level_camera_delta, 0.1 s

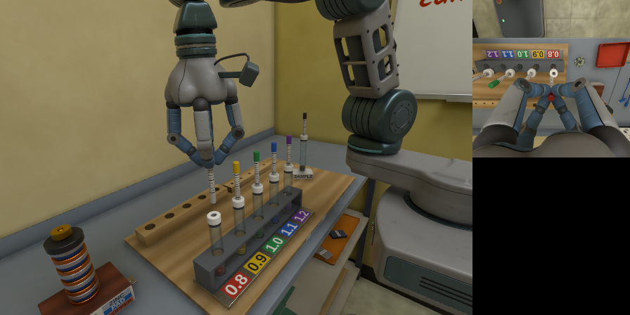R -56 146 384, 1 100 1, -100 1 -8, 8, tips 0 -14 155, 14 0 154, 0 13 154, -13 0 155. Base. Camera 424, -2 36 93, 100 6 0

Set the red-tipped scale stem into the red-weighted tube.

R499501492499500500492t500508496i487500493m500487493r514500493 B500500500
